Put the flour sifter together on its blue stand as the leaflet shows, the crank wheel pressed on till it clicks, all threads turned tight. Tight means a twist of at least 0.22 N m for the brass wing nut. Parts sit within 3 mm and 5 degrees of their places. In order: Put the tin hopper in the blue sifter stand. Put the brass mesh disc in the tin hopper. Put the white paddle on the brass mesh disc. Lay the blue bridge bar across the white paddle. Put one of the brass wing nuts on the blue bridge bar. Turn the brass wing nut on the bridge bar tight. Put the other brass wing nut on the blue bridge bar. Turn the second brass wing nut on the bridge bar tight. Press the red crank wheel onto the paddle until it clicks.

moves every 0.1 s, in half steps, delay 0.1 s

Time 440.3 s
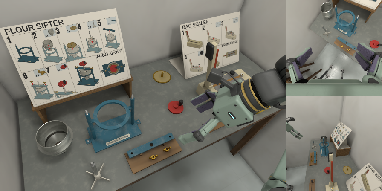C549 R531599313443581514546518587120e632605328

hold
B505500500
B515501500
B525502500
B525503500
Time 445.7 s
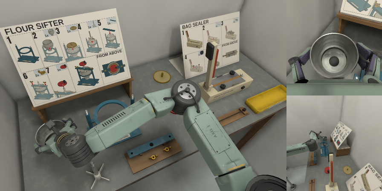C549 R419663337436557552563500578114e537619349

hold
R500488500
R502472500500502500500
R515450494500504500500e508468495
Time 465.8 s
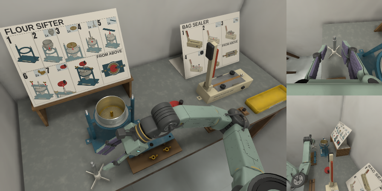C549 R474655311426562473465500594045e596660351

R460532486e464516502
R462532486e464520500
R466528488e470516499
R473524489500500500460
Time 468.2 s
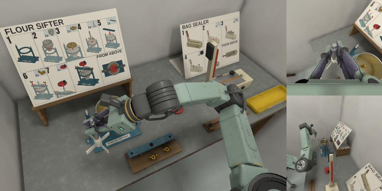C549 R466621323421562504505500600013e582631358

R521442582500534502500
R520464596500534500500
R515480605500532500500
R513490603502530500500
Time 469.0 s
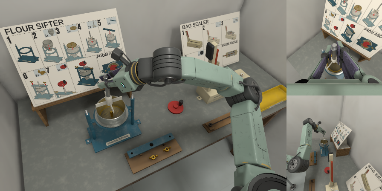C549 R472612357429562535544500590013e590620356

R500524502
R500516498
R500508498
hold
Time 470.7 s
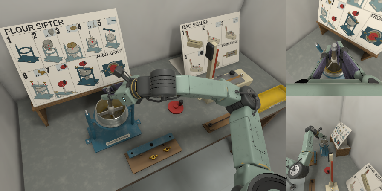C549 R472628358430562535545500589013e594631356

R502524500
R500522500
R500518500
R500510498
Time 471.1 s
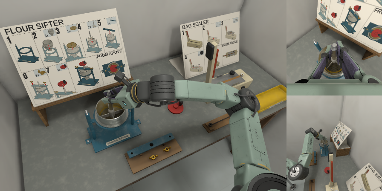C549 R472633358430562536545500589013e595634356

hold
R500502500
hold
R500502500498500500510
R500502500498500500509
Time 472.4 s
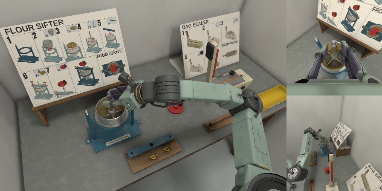C549 R477630356430562535545500589043e598633355

R557498470494482483500
R559520470491472473500
R561536469490466467500
R562540475490462463500
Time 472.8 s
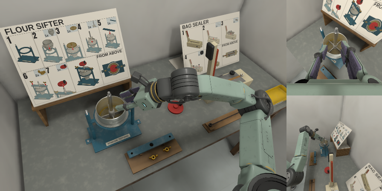C549 R489629349433570525535499594040e606631353

R559542484492460461500e502504500
R553548490496458458500
R547562489501458456500
R544576481505456453500
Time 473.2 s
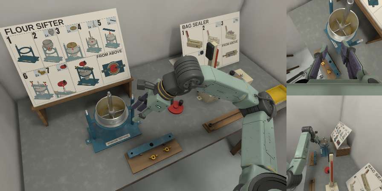C549 R501638346450587505507498600040e607632352

R544582475507454451500e490460503
R543584473509454453500e496432496
R542580475509458457500e492434497
R532570480507468467500e484460500
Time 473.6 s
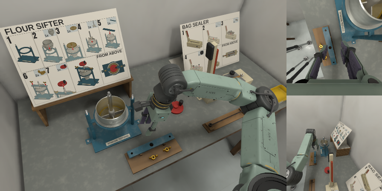C549 R510654341482598498473497596040e606625352

R521558488504478477500e488476501
R512538495501490488500e494480499
R504520498e500478496
R500510500
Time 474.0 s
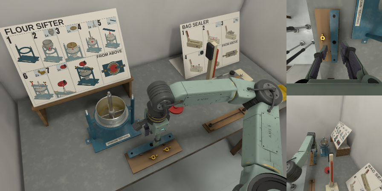C549 R515667338500600500457500590040e604618352

hold
R500500500
hold
R500502500
R500512500
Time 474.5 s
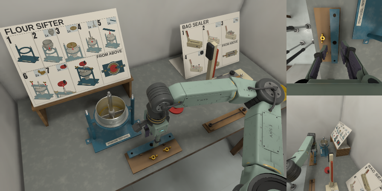C549 R515668338500600500457500590040e604617352

R500526500500498500500
R500540502
R500546502
R498542502
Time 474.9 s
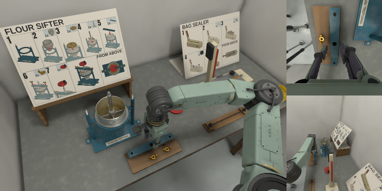C549 R515673338500600500456500590040e604619352

R500536500
R500524500
R500514500502500500475
R500508500
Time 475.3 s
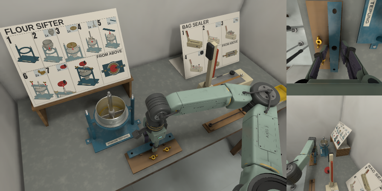C549 R515680338500600500456500590040e604623352

R500504500500500500500
hold
R500500500
hold
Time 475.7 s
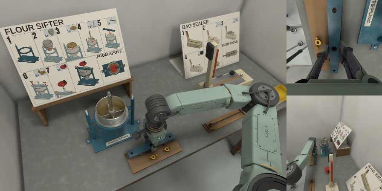C549 R515681338500600500456500590030e604623353

hold
hold
hold
R500486500
R498468500
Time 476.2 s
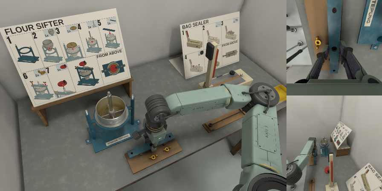C549 R515681338500600500456500590030e604623353

R492444501
R484424504
R470408505
R461400508
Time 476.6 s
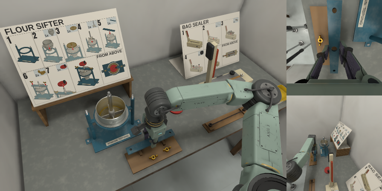C549 R513671339500600500457500590030e602618352

R453398509
R453400509
R451398509
R451398509
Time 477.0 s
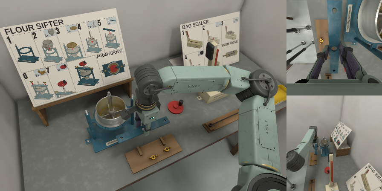C549 R504650340500600500456500590030e592607353

R449404513
R446404520
R441412528
R434418537
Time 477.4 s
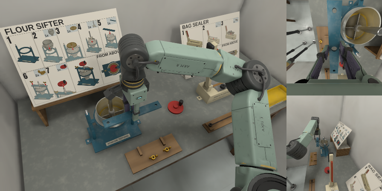C549 R494629343500600499456501590030e579596350

R429436548
R429458552502502502500
R442484544
R457504535
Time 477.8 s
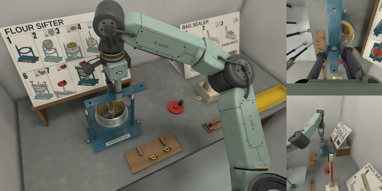C549 R480616352500600499457501590030e562590347

R478516520
R491516511502500500500
hold
hold
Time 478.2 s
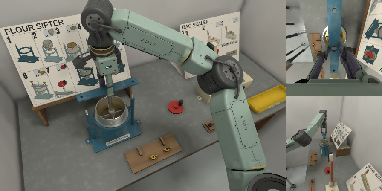C549 R474617357500600500457500590030e557591346

hold
R500504500
R500508500
R500514500
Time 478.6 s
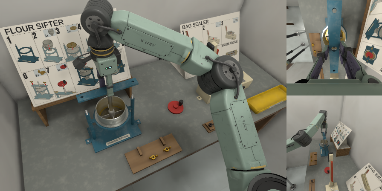C549 R474618357500600500457500590030e557591347

R500518500
R500520500
R500522500
R500522500
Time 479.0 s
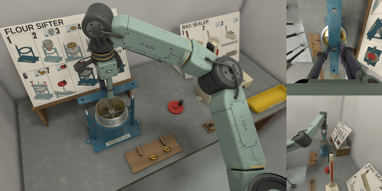C549 R474621357500600500457500590030e557593348

R500524500
R500530500
R500536500
R500536500
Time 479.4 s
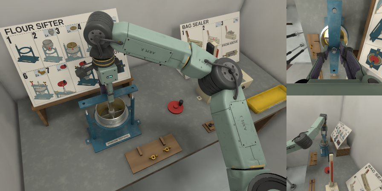C549 R474627357500600500457500590030e559595349

R500532500
R500522498
R500516500
R500514500
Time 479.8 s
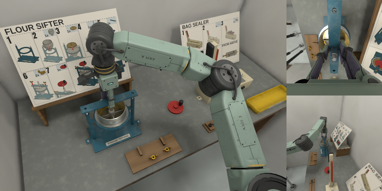C549 R474633357500600500457500590030e560598351

R500514500
R500516500
R502516500
R502516500
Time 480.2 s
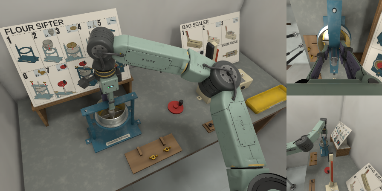C549 R474637357500600500457500590030e560600351

R500514500
hold
hold
hold
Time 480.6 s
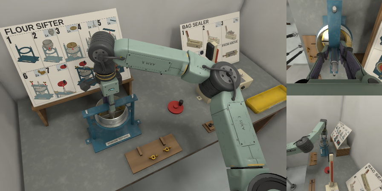C549 R474639357500600500457500590030e561601352

R500502500500500500510
R500500500500500500508
hold
hold
R500494500500500500508
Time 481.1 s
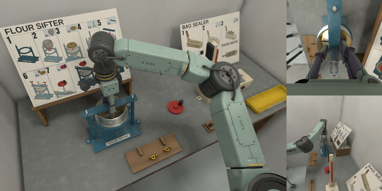C549 R474639357500600500457500590038e561601352

R502482502
R515466506
R534454514
R554454516500502500477
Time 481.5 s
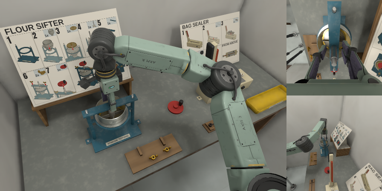C549 R475636358500600500457500590046e562600351

R567462509
R571482484500502500500
R570504456498504500500
R564530437498506498500
